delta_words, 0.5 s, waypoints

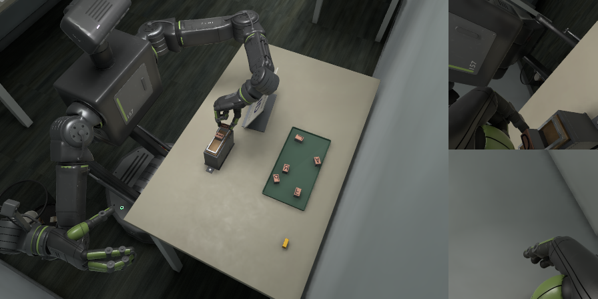R -244 711 235, 84 24 49, 53 -17 -83, 96, tips 15 -12 123, 21 106 124, 4 106 125, -13 107 122, -28 104 102. L -25 934 665, -14 92 -36, 92 -1 -38, 13, tips 15 -26 124, 16 -64 126, 7 -45 63, -10 -42 56, -22 -42 51. Base. Camera 1079, -2 85 52, 100 3 0

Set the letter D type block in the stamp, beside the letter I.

R right 0 tipaway 0 L left 8 down 6 away 4 tipaway 1 cw 4 close 13t501487497i501511497m500500500r499499499l500500500 B500500500
